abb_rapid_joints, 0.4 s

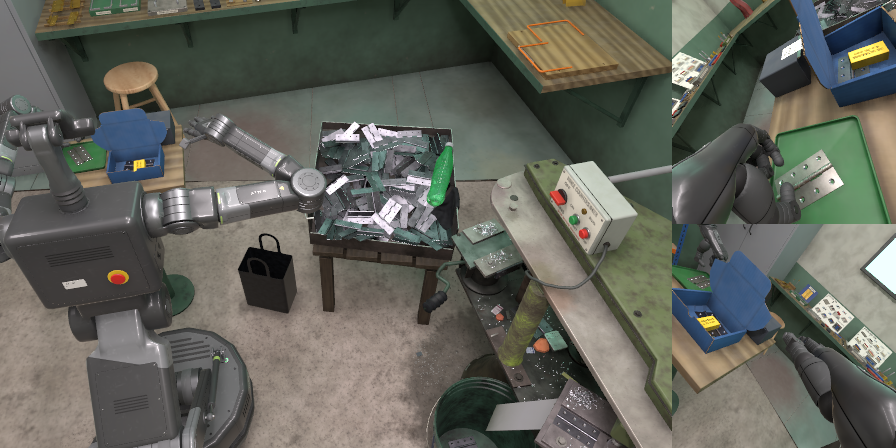R joints 33 83 -12 135 70 -59 33, 431 -277 967, 24 9 -97, 91 33 26, 29, tips 56 104 74, 27 143 97, 5 153 102, -17 142 102, -40 122 85. L joints 77 21 -36 46 72 -83 -50, 674 199 871, 0 -1 -100, -48 88 -1, 12, tips 17 -28 106, 18 -65 108, 6 -43 74, -10 -40 66, -21 -39 60. Torso joints 210. Base. Camera -900 -456 2017, 66 -11 -74, -19 -98 -2
T_ROB_R: MoveAbsJ [33.0,83.0,-12.0,135.4,69.7,-58.6,32.5], vmax, fine, tool0;
T_ROB_R: g_MoveTo 29.5;
T_ROB_R: Set_thumb [55.5,104.0,74.4];
T_ROB_R: Set_index [26.7,143.5,96.9];
T_ROB_R: Set_middle [4.5,153.4,101.7];
T_ROB_R: Set_ring [-17.1,141.7,101.6];
T_ROB_R: Set_little [-40.4,122.4,85.1];
T_ROB_L: MoveAbsJ [77.3,21.3,-35.6,46.2,72.2,-82.9,-50.4], vmax, fine, tool0;
T_ROB_L: g_MoveTo 11.5;
T_ROB_L: Set_thumb [17.4,-27.6,106.2];
T_ROB_L: Set_index [17.6,-64.9,107.5];
T_ROB_L: Set_middle [6.2,-43.4,74.2];
T_ROB_L: Set_ring [-9.8,-39.8,66.4];
T_ROB_L: Set_little [-21.3,-39.2,60.0];
Set_torso [210.1];
Set_base [0.0,0.0,0.0];

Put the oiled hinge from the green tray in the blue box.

T_ROB_R: MoveAbsJ [33.1,82.9,-12.0,135.3,69.7,-58.7,32.5], vmax, fine, tool0;
T_ROB_R: g_MoveTo 29.9;
T_ROB_R: Set_thumb [54.9,104.0,74.2];
T_ROB_R: Set_middle [4.7,153.8,101.4];
T_ROB_R: Set_ring [-17.5,144.5,97.9];
T_ROB_R: Set_little [-40.4,121.7,85.8];
T_ROB_L: MoveAbsJ [75.5,21.1,-35.5,45.9,71.9,-80.9,-51.7], vmax, fine, tool0;
T_ROB_L: g_MoveTo 9.5;
T_ROB_L: Set_thumb [17.3,-28.8,106.2];
T_ROB_L: Set_index [17.1,-65.4,107.6];
T_ROB_L: Set_middle [6.1,-43.6,74.1];
T_ROB_L: Set_ring [-9.8,-39.8,65.4];
T_ROB_L: Set_little [-21.3,-39.1,59.0];
Set_base [0.0,0.1,0.0];
